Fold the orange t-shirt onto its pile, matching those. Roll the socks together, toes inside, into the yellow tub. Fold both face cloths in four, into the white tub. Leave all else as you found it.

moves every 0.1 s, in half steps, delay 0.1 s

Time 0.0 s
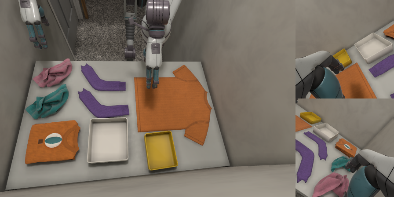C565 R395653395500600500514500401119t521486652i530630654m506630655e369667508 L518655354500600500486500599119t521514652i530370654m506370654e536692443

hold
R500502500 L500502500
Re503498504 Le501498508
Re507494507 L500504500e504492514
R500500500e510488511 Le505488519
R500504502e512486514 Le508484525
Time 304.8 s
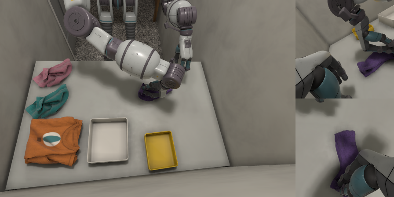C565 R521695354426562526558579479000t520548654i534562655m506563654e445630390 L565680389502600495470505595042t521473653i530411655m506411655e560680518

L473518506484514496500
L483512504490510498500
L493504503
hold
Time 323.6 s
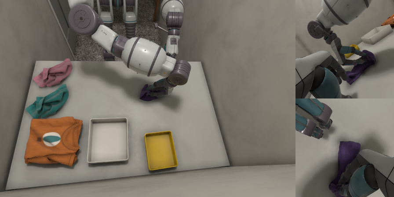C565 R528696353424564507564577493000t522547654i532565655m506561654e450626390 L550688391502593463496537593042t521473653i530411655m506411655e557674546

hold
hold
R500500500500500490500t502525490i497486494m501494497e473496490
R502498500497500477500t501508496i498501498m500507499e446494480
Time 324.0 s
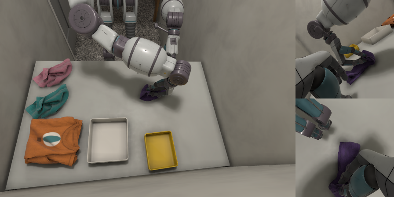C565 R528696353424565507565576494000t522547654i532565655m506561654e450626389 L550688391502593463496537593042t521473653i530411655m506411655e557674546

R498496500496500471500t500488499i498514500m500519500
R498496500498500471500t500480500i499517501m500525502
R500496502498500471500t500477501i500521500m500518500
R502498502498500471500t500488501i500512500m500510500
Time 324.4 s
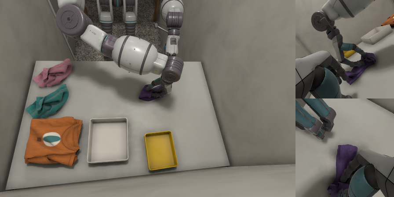C565 R529695353438578506578562493028t521533653i530581655m506584655e439627387 L549688391502593463496537593042t521473653i530411655m506411655e557674546

R500498500498500471500t500497500m500503499
R500498500498500471500i500501500m500501500
R500500500498500471500i500499500
R500502500498500471500e446520512
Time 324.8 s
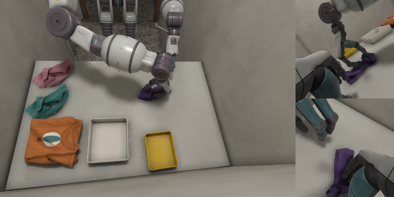C565 R530695353455589504589545492042t521527653i530589655m506589654e427632388 L550688391502593463496537593042t521473653i530411655m506411655e557674546

R500502500498498471500
R502502500496498471500
R500504502498498471500e455542530
R500504500498498471500
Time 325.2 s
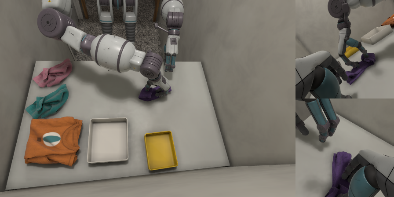C565 R531696353474596502596526492041t521527653i530589655m506589654e417636391 L550688391502593463496537593042t521473653i530411655m506411655e557674546

R500504500498498471500
R498502500498498471500
R500504502498498471500
R498506500498500473500
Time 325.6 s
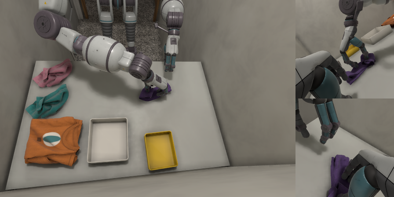C565 R532696353491600501599509493041t521527653i530588655m506589654e408644397 L550688391502593463496537593042t521473653i530411655m506411655e557674546

R500504500498500484500
hold
hold
hold
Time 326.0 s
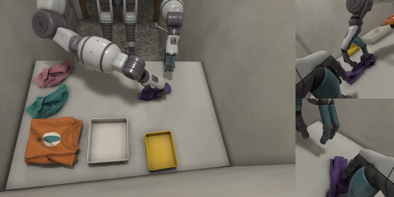C565 R532697353503600500600497493041t521527653i530588655m506589654e403647401 L549688391502593463496537593042t521473653i530411655m506411655e557674546

hold
hold
hold
hold
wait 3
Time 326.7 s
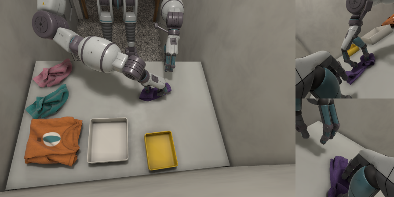C565 R532697353503600500600497493041t521527653i530588655m506589654e403647401 L550688391502593463496537593042t521473653i530411655m506411655e557674546

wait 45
Re511522522
R502500502e526546542
Re536556554
Re540554553
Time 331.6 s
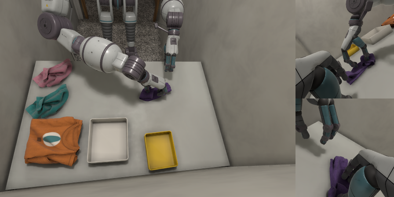C565 R532697353504600500600496493041t521527653i530588655m506589654e406651405 L549688391502593463496537593042t521473653i530411655m506411655e557674546

Re544550553
Re548548554
Re552544555
R502500500e558538555
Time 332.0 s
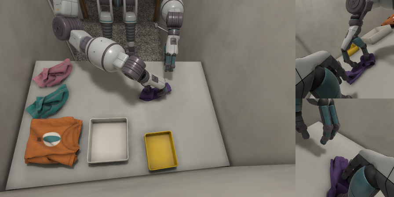C565 R532697353504600500600496493041t521527653i530588655m506589654e414662416 L549688391502593463496537593042t521473653i530411655m506411655e557674546

Re546528543
R502500502
hold
hold
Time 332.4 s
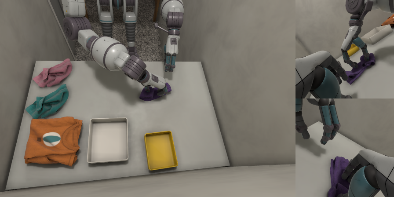C565 R532697353503600500600497493041t521527653i530588655m506589654e423668424 L550688391502593463496537593042t521473653i530411655m506411655e557674546

hold
hold
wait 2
R498492500500500498500t500498500i500503500m500503500
R498484500t500495500i500505500m500505500e486492488
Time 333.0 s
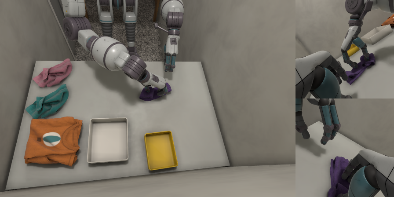C565 R532697353503600500600497493041t521527653i530588655m506589654e423668424 L550688391502593463496537593042t521473653i530411655m506411655e557674546

R496478499t500496500e479486481
R494476499500502498500e475486478
R492480501e474490484
R490484502501502496500e470492485
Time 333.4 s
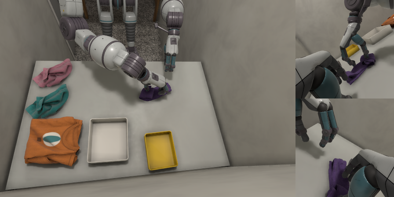C565 R532693353504600499600496493050t521523653i530593655m506593654e419666421 L550688391502593463496537593042t521473653i530411655m506411655e557674546

R478486501499504496500e455490489
R465492503499504494500e449498502
R451496503499504492500
R446498506502504490500
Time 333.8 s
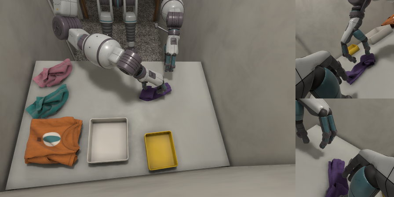C565 R528690353507600498599493491050t521523653i530593655m506594654e411664419 L550688391502593463496538593042t521473653i530411655m506411655e557674546

R453498503501504492500
R465500503501504494500
R482506501499504496500
R492516501
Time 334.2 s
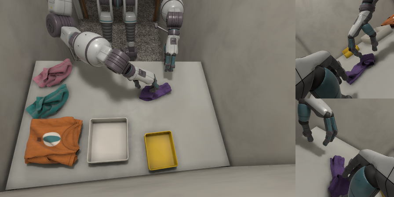C565 R519689354513599498598487488050t521523653i530593655m506594654e402666424 L549688391502593463496537593042t521473653i530411655m506411655e557674546

R500520500
R500522500
R500524500
R500524500
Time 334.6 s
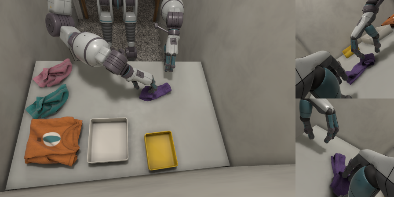C565 R518693354514599498598486487050t521523653i530593655m506594654e401668426 L550688391502593463496537593042t521473653i530411655m506411655e557674546

hold
hold
R500500500
hold
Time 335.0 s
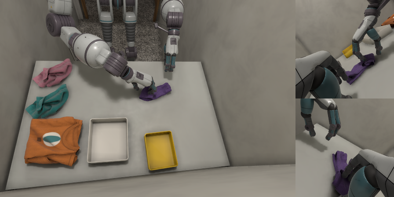C565 R518696354514599498598486487050t521523653i530593655m506594654e401668427 L550688391502593463496537593042t521473653i530411655m506411655e557674546

R500502500
R500506500
R500512500
R500514500
R500514500
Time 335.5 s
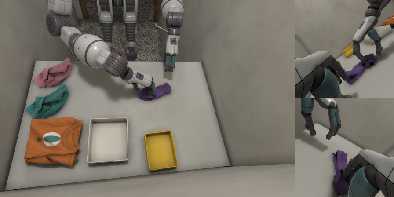C565 R518697354514599498598486487050t521523653i530593655m506594654e401668427 L550688391502593463496537593042t521473653i530411655m506411655e557674546

hold
hold
hold
hold
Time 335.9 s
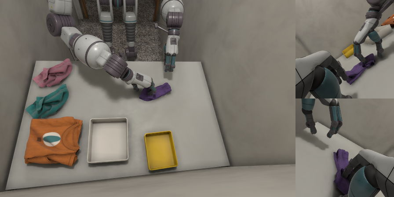C565 R518699354514599498598486487050t521523653i530593655m506594654e401669428 L550688391502593463496537593042t521473653i530411655m506411655e557674546

R500504500
hold
R500504500
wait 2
R500502500
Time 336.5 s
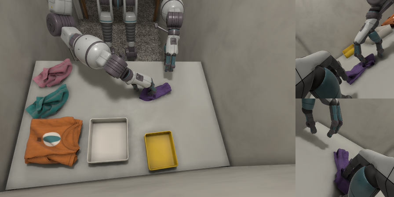C565 R518700354514599498598486487050t521523653i530593655m506594654e401669428 L550688391502593463496537593042t521473653i530411655m506411655e557674546

R500504500i500501500
hold
R500504500
hold
Rt500499500
hold
R500506500
Ri500500499
R500508500
Ri500499500m500500501
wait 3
R502506500500500498500t500501500i500499500m500498500
R504506499t500504500i500496500m500494499
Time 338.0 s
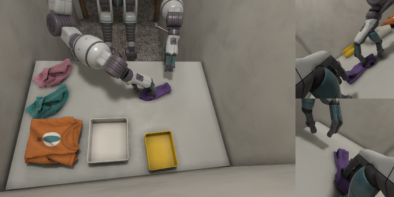C565 R518700354514599498598486487051t521522653i530593654m506594655e401669428 L549688391502593463496537593042t521473653i530411655m506411655e557674546

R506508499501500496500i500496500
R506508499t500505500i500496500m500495500
R504506499t500504500i500496500m500496500
R506506499501500496500t500504500i500496500m500496500
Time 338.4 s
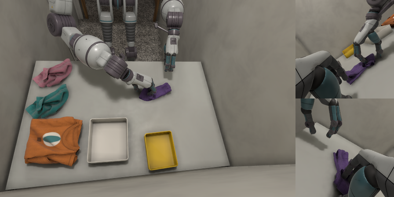C565 R519700354515599498598484486044t521525653i530589654m506588654e401669428 L549688391502593463496537593042t521473653i530411655m506411655e557674546

R506506499t500504500i500496500m500495500
R506506499499500496500t500504500i500496500m500496500
R506506499t500504500i500496500m500495500
R506506499t500504500i500496500m500495500
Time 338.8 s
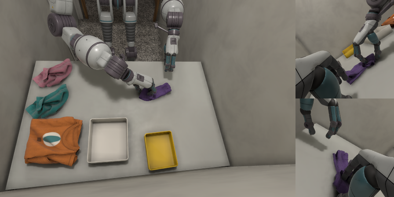C565 R520700354517598498598483487034t521529653i530584654m506583654e402669428 L549688391502593463496537593042t521473653i530411655m506411655e557674546

R506506499501500496500t500504500i500496500m500496500
R506506499t500505500i500496500m500495500
R504506499501500496500t500505500i500496500m500496500
R506506499t500505500i500496500m500495500
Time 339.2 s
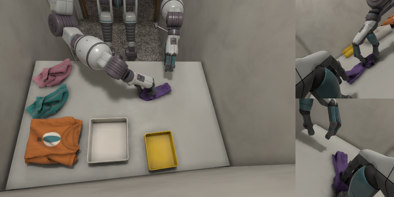C565 R521700354519598497597481487026t521533653i530580654m506579654e402670429 L550688391502593463496537593042t521473653i530411655m506411655e557674546

R506506499500500498500t500505500i500496500m500495500
R506504499500500498500t500505500i500496500
R506504499500500498500t500505500i500496500m500496500
R504504501500500498500t500505500i500496500m500496500
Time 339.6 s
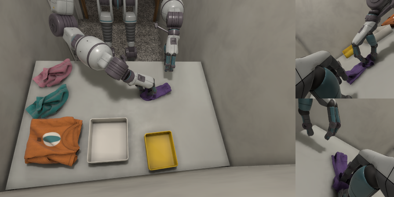C565 R522700353521598497597479487014t521539653i530574654m506573654e403670429 L550688391502593463496537593042t521473653i530411655m506411655e557674546

R504506501500500498500t500505500i500496500m500496500
Rt500506499i500496500m500496500
Rt501507499i500495500m500495500
R500506500t501505499i500495500m501500500
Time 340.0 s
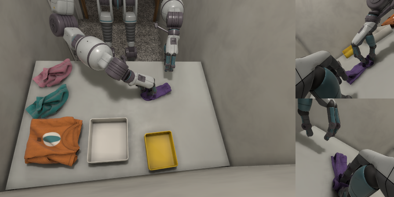C565 R523700353523597497597477487007t521542654i530570655m506569654e404670429 L549688391502593463496537593042t521473653i530411655m506411655e557674546

Rt501502500i500493500m500501500
Rt501503499i500496499m500499500
Rt502514496i500491496m500495499
Rt503525492i499486493m501491497
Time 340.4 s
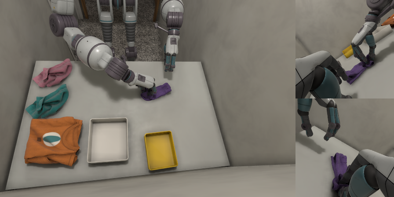C565 R523699353523597497597477487005t521542654i530567656m506569654e404670429 L549688391502593463496537593042t521473653i530411655m506411655e557674546

Rt504532488i499483491m501489495
Rt504531488i499481491
hold
hold
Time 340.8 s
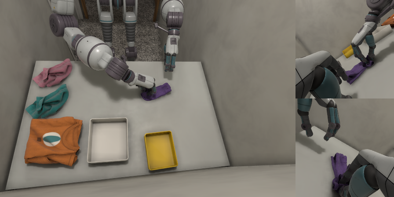C565 R523699353523597497596477487000t521546653i531567655m506566654e404670429 L550688391502593463496537593042t521473653i530411655m506411655e557674546

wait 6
R500504500501500504500
R500500500501498508500
R502498500502498512500
R504496499502498512500
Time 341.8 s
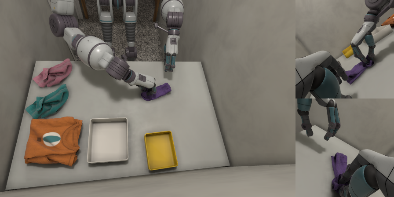C565 R523699353519598497597480488000t521546653i531567655m506566654e404669428 L550688391502593463496537593042t521473653i530411655m506411655e557674546

R506494501502498514500
R506492501502498514500
R506490499502498516500m500491496
R506490499501498518500
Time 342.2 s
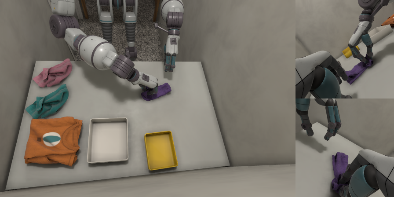C565 R524698353510600499599490489000t521546653i531566655m506566654e407667424 L550688391502593463496537593042t521473653i530411655m506411655e557674546

R506490499501498520500
R508488499503496521500
R510490502503496523500
R510488500502496525500
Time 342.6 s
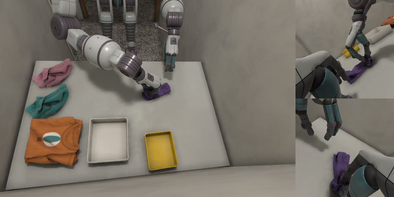C565 R525696353496600500599504491000t521545654i531566655m505565654e411663418 L550688391502593463496537593042t521473653i530411655m506411655e557674546

R512490500502496527500
R514492500504496527500
R514496502502496529500
R514496502501494531500
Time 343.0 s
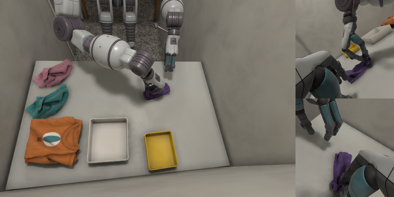C565 R526694353477597501597523494000t521545654i531566655m505564654e419657410 L550688391502593463496537593042t521473653i530411655m506411655e557674546

R516496502499492530500
R518496503499492530500
R518500503499492530500
R518498503499494530500
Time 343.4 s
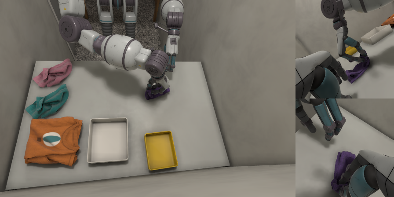C565 R528693354459591500591541498000t521545654i531566655m505564653e429651403 L550688391502593463496537593042t521473653i530411655m506411655e557674546

R518498503500494528500
R518498503500494526500e556458476
R518500503500494526500e549448469
R518500503500494526500e547442469
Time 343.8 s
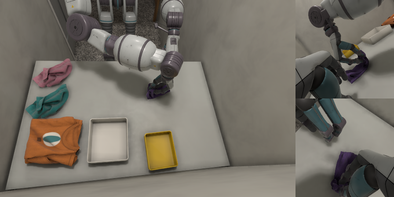C565 R531693354442581497581558502000t521545654i531566655m505564653e441643399 L550688391502593463496537593042t521473653i530411655m506411655e557674546

R517502505501494522500e547446473
R517500505499494518500e544452478
R518502503500492512500e535462485
R517506505501492508500e528474492
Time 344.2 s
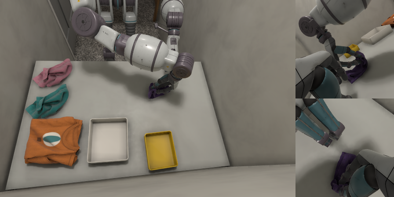C565 R534692355428569494569572505000t521545654i531566655m505564653e451632393 L550688391502593463496537593042t521473653i530411655m506411655e557674546

R516508504499492506500e523480495
R516508504499492504500e521480497
R516508504499492504500e521482497
R516506504499494504500e521482497
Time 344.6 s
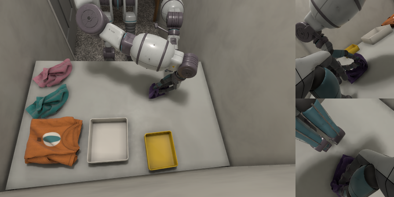C565 R537694356426566490566575509000t521545654i531566655m505564653e456627392 L550688391502593463496537593042t521473653i530411655m506411655e557674546

R515508506500494502500e520484499
R514506504500496502500e516484498
Re510490500
R502504502
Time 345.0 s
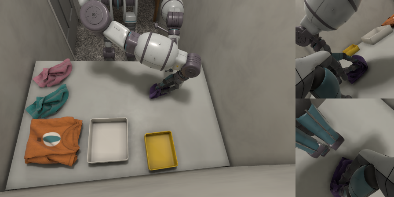C565 R541695356425564486563576511000t521545654i531566655m505564653e460623392 L550688391502593463496537593042t521473653i530411655m506411655e557674546

hold
hold
hold
hold
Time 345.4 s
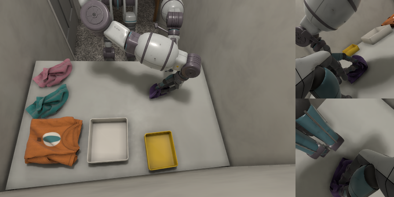C565 R540695357425565487564576511000t521545654i531566655m505564653e461623392 L549688391502593463496537593042t521473653i530411655m506411655e557674546

R502498500502498490500i498482492e478494486
R502498500503498478500t502519493i498491495m501501499e453490475
R500496500504500472500t500498498i498513501m500513501e438488470
R498498500507500471500t500484499i499517500m500523501e439488475
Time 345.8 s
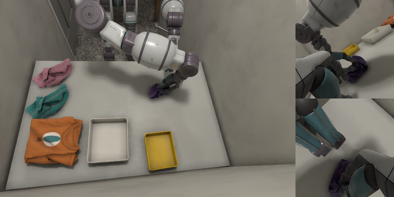C565 R541695357431571487570570513001t521546653i531568655m506566653e457622389 L550688391502593463496537593042t521473653i530411655m506411655e557674546

R500496500507500471500t500479501i499520500m500520501
R502496500507502471500i500514499m500513500
R502500502507502471500t500494500i500506499m500504500
R500500498506500473500t500499500
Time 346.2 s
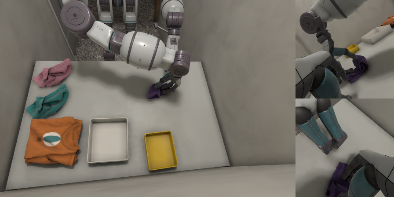C565 R542695357447584490583554515041t521527653i530589655m506589654e445622386 L550688391502593463496537593042t521473653i530411655m506411655e557674546

R500500498506500473500
R500502500506500473500
R500502500504500472500
R502502500504500472500e450524507
